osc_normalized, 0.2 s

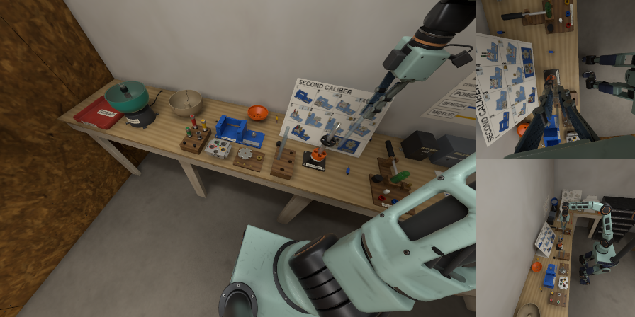R 514 -110 350, 0 1 -100, -99 -16 0, 15. Base. Camera -12 157 678, 54 18 -82, 32 -95 0

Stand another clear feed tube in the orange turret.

[0.107, 0.052, 0.055, -0.002, 0.007, -0.170, 1.00, 0.000, 0.000, 0.000]
